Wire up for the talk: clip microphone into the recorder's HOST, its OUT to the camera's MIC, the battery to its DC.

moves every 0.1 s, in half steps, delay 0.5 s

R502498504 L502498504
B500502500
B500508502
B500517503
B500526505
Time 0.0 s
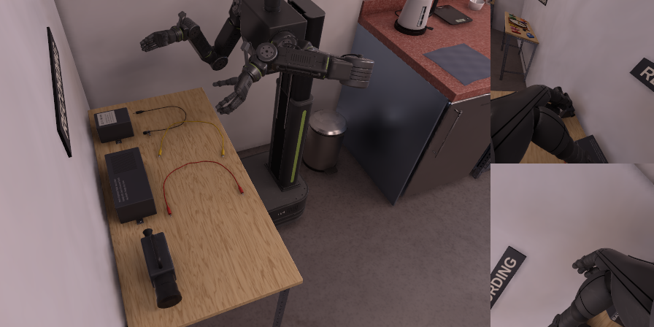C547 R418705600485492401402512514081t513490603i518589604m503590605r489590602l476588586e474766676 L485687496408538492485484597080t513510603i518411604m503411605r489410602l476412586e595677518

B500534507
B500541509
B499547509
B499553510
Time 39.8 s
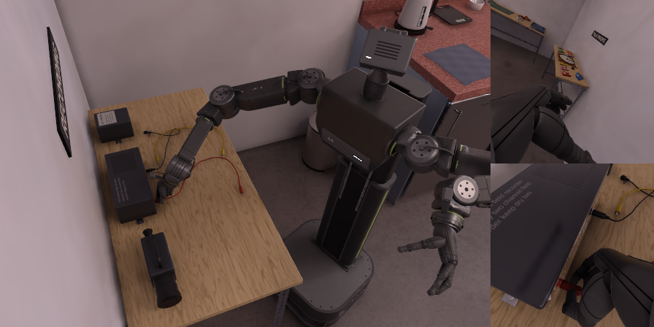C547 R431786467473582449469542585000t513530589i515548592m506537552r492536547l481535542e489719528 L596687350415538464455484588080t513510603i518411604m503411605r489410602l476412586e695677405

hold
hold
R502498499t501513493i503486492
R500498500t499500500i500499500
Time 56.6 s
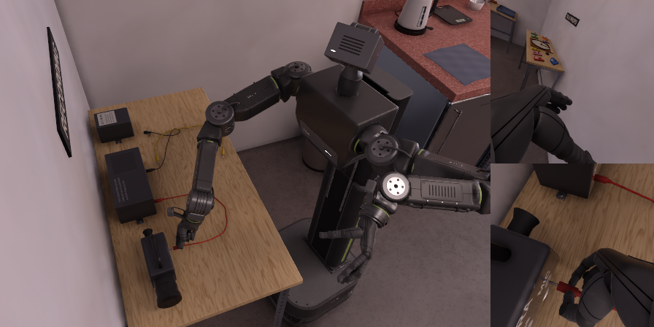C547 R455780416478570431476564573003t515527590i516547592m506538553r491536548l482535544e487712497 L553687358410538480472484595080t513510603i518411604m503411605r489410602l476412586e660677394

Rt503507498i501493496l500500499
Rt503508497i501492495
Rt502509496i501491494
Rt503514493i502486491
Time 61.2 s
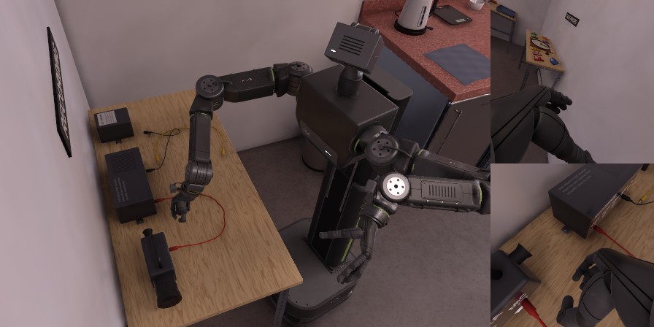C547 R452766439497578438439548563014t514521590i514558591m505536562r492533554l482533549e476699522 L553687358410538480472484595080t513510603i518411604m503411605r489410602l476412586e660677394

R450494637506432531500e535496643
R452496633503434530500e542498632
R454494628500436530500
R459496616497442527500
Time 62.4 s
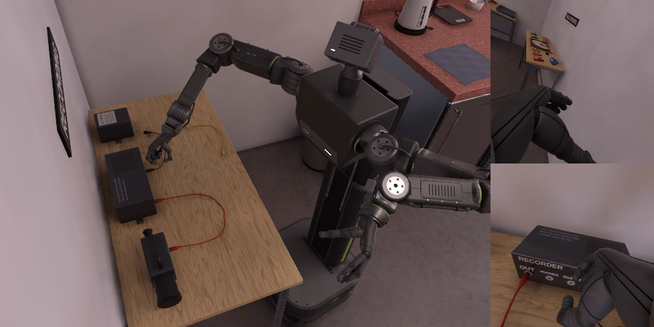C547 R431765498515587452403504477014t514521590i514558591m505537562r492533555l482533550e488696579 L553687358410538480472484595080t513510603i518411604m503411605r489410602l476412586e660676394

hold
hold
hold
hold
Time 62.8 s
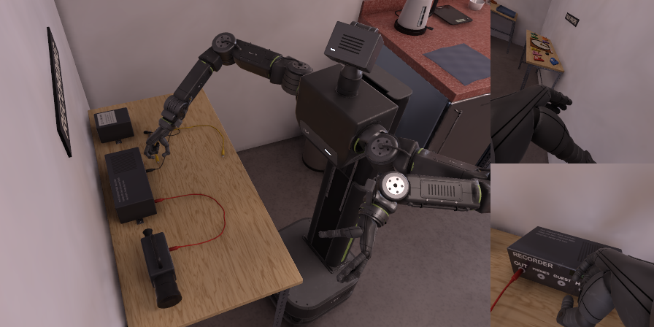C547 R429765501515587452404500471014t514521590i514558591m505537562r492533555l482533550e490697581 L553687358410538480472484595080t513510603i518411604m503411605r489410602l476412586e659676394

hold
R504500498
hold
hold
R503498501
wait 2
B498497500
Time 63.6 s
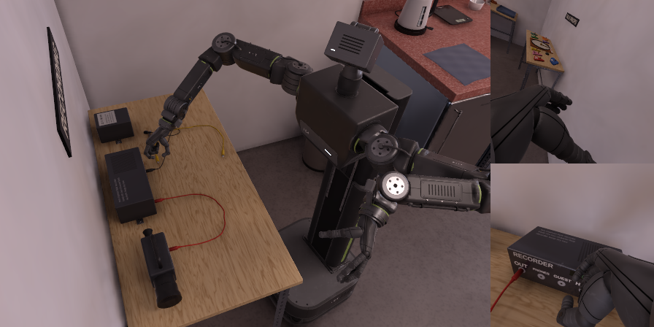C547 R429765501515587452404500471014t514521590i514558591m505537562r492533555l482533550e490697581 L553687358410538480472484595080t513510603i518411604m503411605r489410602l476412586e660676394

B494487501
B487473502
B481460502
B476451502
B474447503
B475447503
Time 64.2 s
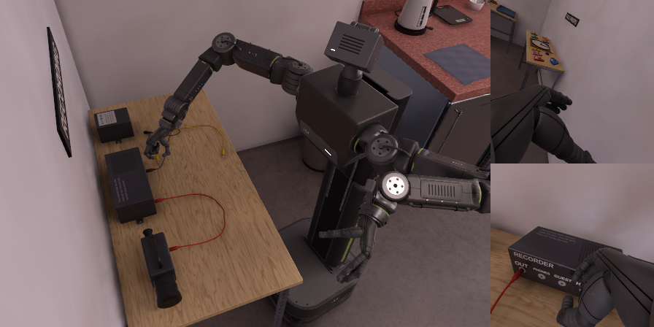C547 R429765501515587453404500471014t514521590i514558591m505537562r492533555l482533550e490697583 L553687358410538480472484595080t513510603i518411604m503411605r489410602l476412586e660676396

B477452503
B481462502
B487474501
B495488500
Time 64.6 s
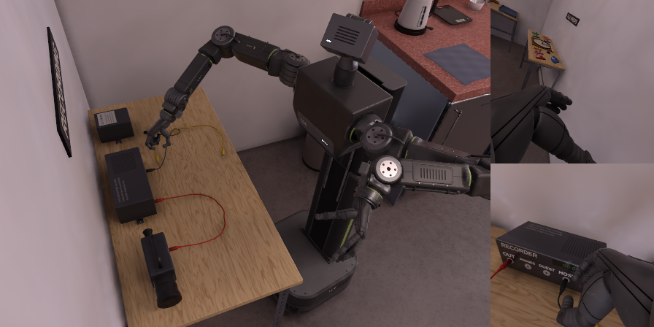C547 R427765520515587452405500470014t514521590i514558591m505537562r492533555l482533550e487697604 L552687378410538479471484594080t513510603i518411604m503411605r489410602l476412586e658676418

hold
hold
hold
hold
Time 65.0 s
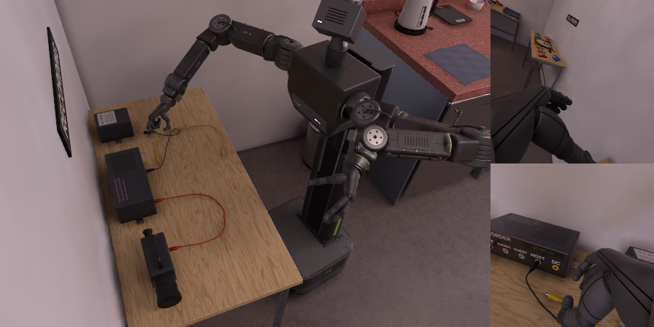C547 R425765541515586452405500469014t514521590i514558591m505537562r492533555l482533550e485697621 L550687400410538478470484594080t513510603i518411604m503411605r489410602l476412586e657676436

hold
hold
hold
hold
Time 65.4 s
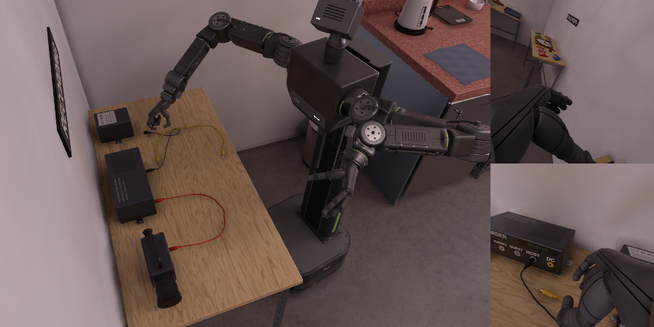C547 R425765540515587453405500469014t514521590i514558591m505537562r492533555l482533550e484697621 L550688398410538478470483594080t513510603i518411604m503411605r489410602l476412586e657676437

hold
hold
hold
R499532494
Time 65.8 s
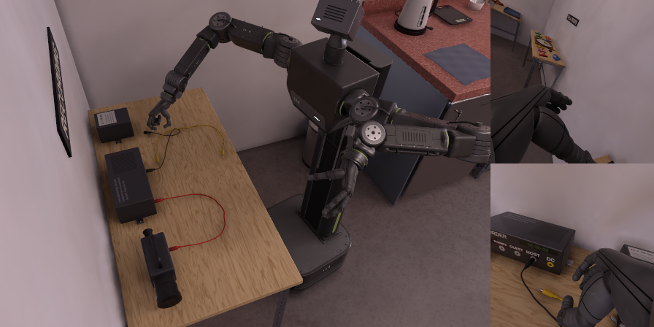C547 R425765541515587452405500470014t514521590i514558591m505537562r492533555l482533550e484697622 L550687400410538478470484594080t513510603i518411604m503411605r489410602l476412586e657676437

R498564483
R496590477
R496590475
R498564483498500501500
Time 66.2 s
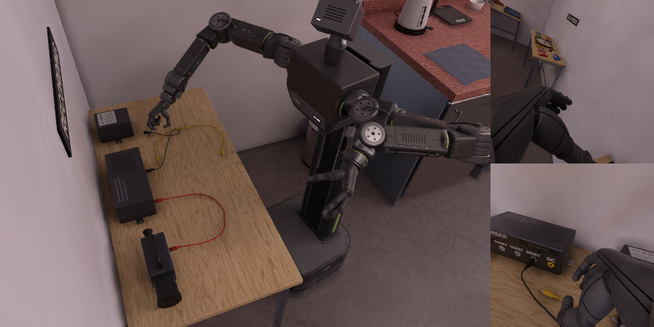C547 R425765541515587453405500470014t514521590i514558591m505537562r492533555l482533550e484697622 L550687399410538478470484594080t513510603i518411604m503411605r489410602l476412586e657676437

hold
R502510499
hold
hold
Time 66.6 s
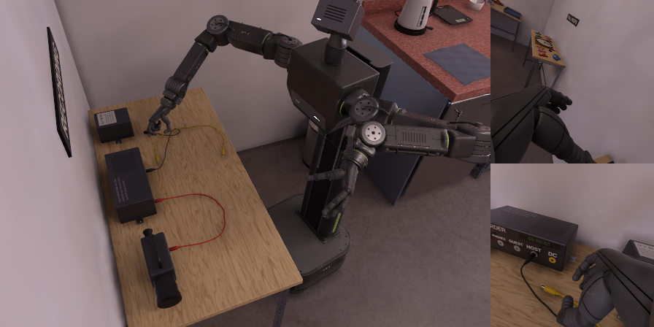C547 R424776538516587453405500469014t514521590i514558591m505537562r492533555l482533550e481701616 L550687399410538478470484594080t513510603i518411604m503411605r489410602l476412586e657676437

hold
hold
hold
R499498503
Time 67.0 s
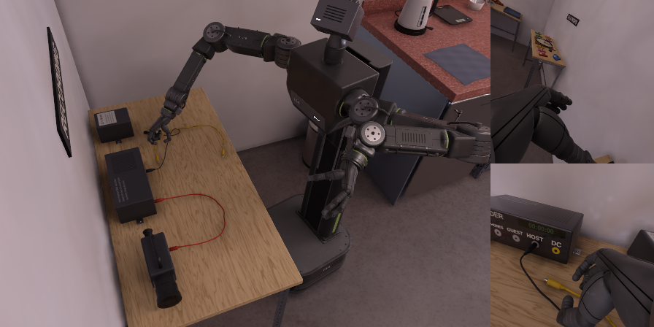C547 R424781536515586452405500469014t514521590i514558591m505537562r492533555l482533550e480703614 L550687399410538478470484594080t513510603i518411604m503411605r489410602l476412586e657676437

hold
hold
hold
hold
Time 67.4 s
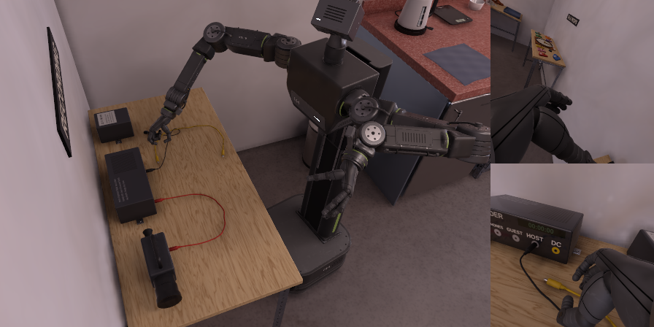C547 R424781536515586452405500469014t514521590i514558591m505537562r492533555l482533550e480703613 L550687399410538478470484594080t513510603i518411604m503411605r489410602l476412586e657676437

R493512479
R486526458
R481538444500502500500
R481542449
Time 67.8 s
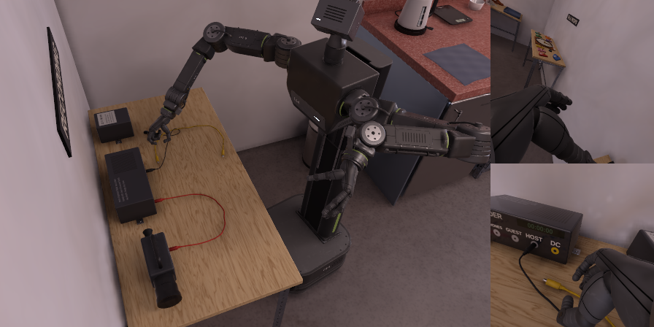C547 R423781537515586452405500470014t514521590i514558591m505537562r492533555l482533550e480703613 L550687399410538478470484594080t513510603i518411604m503411605r489410602l476412586e657676437

R487542464
R492540481t501502500i500497500
R499536494t501504500i500495500
R500528500t501504500
R501518502t500503500i500495500
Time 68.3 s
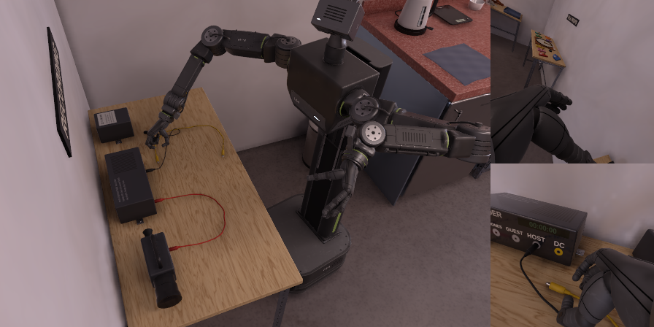C547 R421785530515586452405500470014t514521590i514558591m505537562r492533555l482533550e476707605 L550687399410538478470484594080t513510603i518411604m503411605r489410602l476412586e657676437

Rt500502500i501495500
Rt500502500i501495500
Rt500502500i501495500
Rt500503500i500495500
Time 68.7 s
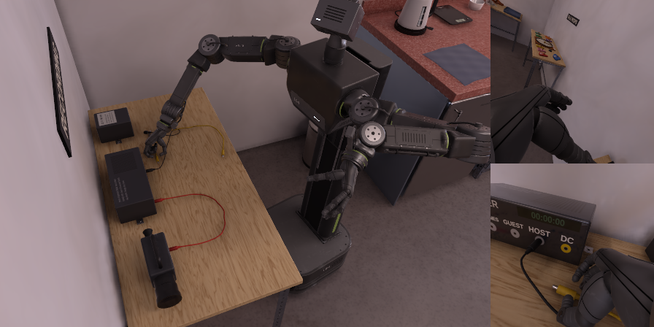C547 R420792527515586452405500470009t514524590i515554592m505537562r492533555l482533550e475711601 L550687399410538478470484594080t513510603i518411604m503411605r489410602l476412586e657676437

R503498501t500499500i500499500
Rt500503499i500496498m500500499r500500499
Rt501507497i502492496m500500497r500500498l501500498
Rt501510495i502490494r500500497
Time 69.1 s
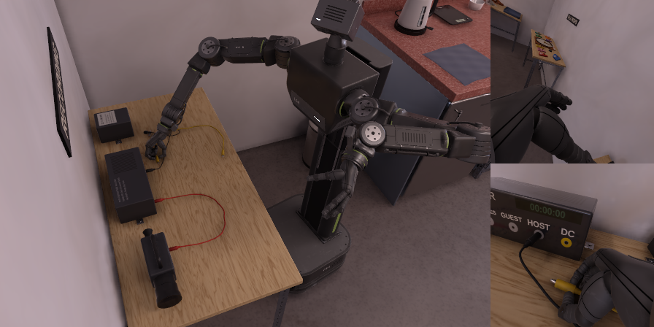C547 R420793527515586452405500470004t515526590i515549592m506537562r492533555l482533550e475712600 L550687399410538478470484594080t513510603i518411604m503411605r489410602l476412586e657676437

Rt501510496m500500497
Rm500500497r500500498l501500498
R501490502t501509496i502492495r500500498
R501478502t500506497i501494497m500500497r500500498l500500498
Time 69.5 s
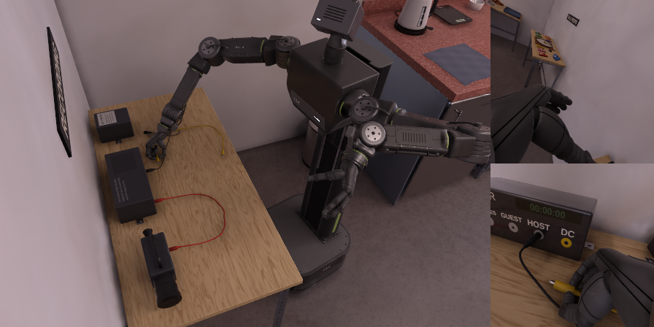C547 R420793527515586452404500470003t515527590i515547592m506537562r492533555l482533550e475712600 L550687399410538478470484594080t513510603i518411604m503411605r489410602l476412586e657676437

R503460501500508500500t500505498i500495498r500500498l500500498
R504444503501518497500m500500498r500500498
R501436518502534495500m500501498r500501498l500501499
R494434542502550495500i501494497l500501499
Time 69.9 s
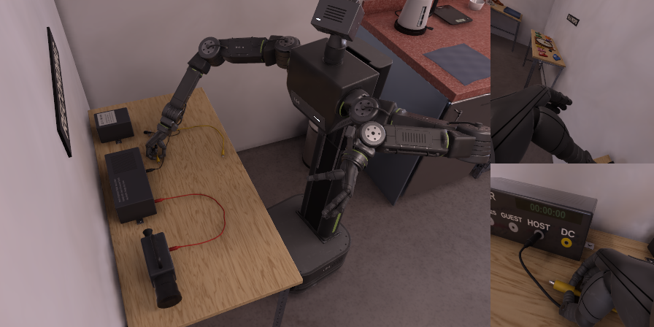C547 R420793527515586452404500470002t515527590i516547592m506537558r492533552l483533547e475712600 L550687399410538478470484594080t513510603i518411604m503411605r489410602l476412586e657676437

R486446569500562496500t501506497i501493496l500501499
R481460590499570494500t501507497m500500499r500501499l500501499
R480474600499572494500t501508496i502492495l500501499
R480484605498572492500t501509496i502491495r500501499l500501499
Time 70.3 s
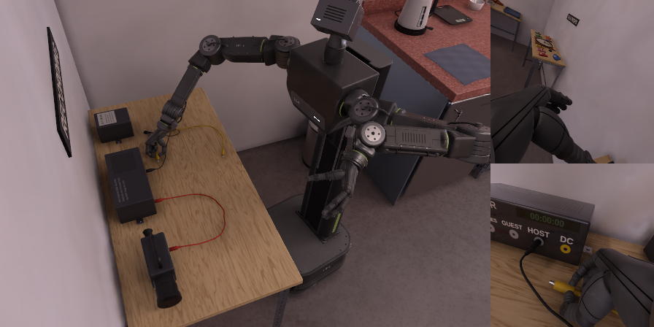C547 R420786527512587451402502478002t514527590i515547592m506537555r492533550l482533545e478712606 L550687399410538478470484594080t513510603i518411604m503411605r489410602l476412586e657676437

R480492605498570492500t501510495i502490494
R480496605496570493500e513488525
R479500607496570493500r499501499
R481506606496570493500
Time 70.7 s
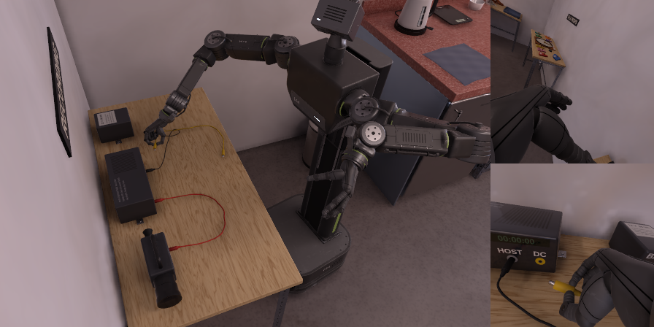C547 R417779538500586450401505509003t514527590i515547592m506538554r492534548l482534544e482711615 L550687399410538478470484594080t513510603i518411604m503411605r489410602l476412586e657676437

R480512605494570494500
R480518605494572494500
R471526593495568496500
R460532572495564496500
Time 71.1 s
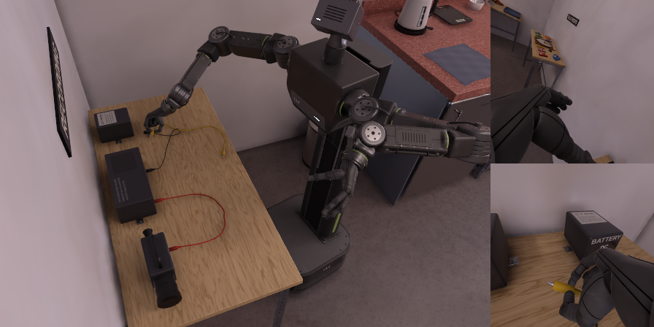C547 R413777554484586452412509546002t514527590i517547592m506538553r492535548l482535543e485710620 L550687399410538478470484594080t513510603i518411604m503411605r489410602l476412586e657676437

R452534542496552497500
R449530512496538497500
R460520497497524499500
R476510493
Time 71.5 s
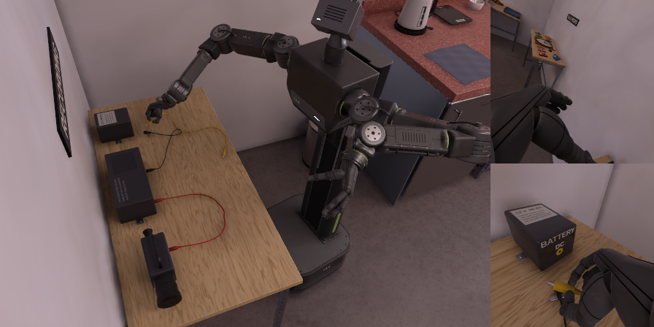C547 R409780571469585458437514576002t514527590i517547592m506538553r491536547l482535543e486710622 L550687399410538478470484594080t513510603i518411604m503411605r489410602l476412586e657676437

hold
Rt502507497i500493496m500500499
Rt502505498i500495497
Rm500500501
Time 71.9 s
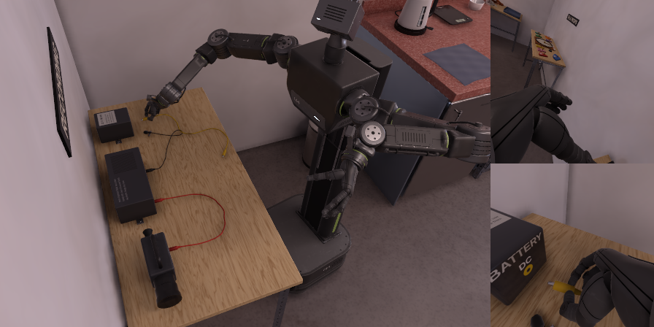C547 R401785579460585466461517590002t514527590i517547592m506538553r491536547l482535543e482714614 L550687399410538478470484594080t513510603i518411604m503411605r489410602l476412586e657676437

Ri500495497r500500501
R499500498502500499500
R495498496503504496500
R489498492503508494500
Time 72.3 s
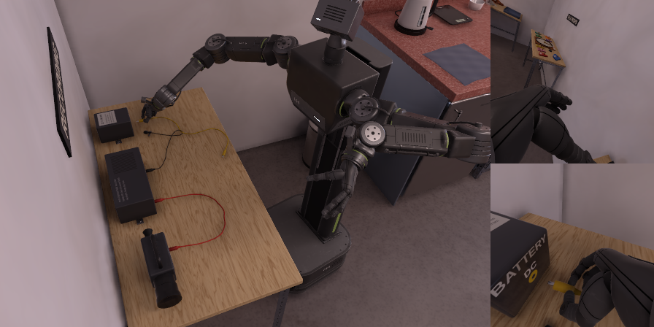C547 R399786578459585467464518592002t515527590i517547592m506538553r491536547l482535543e481715612 L550687399410538478470484594080t513510603i518411604m503411605r489410602l476412586e657676437

R485498490502508492500
R483500489503508494500
R484500491
R485498493
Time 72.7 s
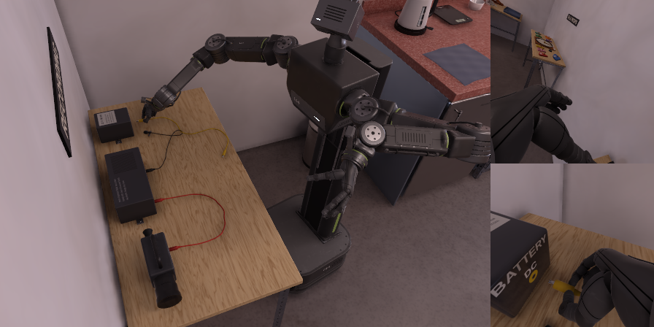C547 R398786578459585468464517592003t515527591i516547592m506538554r491536548l482535543e481715611 L550687399410538478470484594080t513510603i518411604m503411605r489410602l476412586e657676437

R488498495
R491496496
R493498495
R492498498
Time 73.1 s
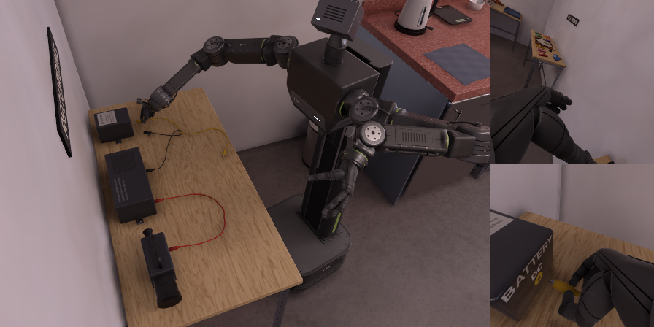C547 R396786576461587471469517593003t515527591i515547592m506538554r491536548l482535543e479716606 L550687399410538478470484594080t513510603i518411604m503411605r489410602l476412586e657676437

R492498498
Rt500505498
Rt500506498i501494497
Rt501507497i501493496m500500499r500500499
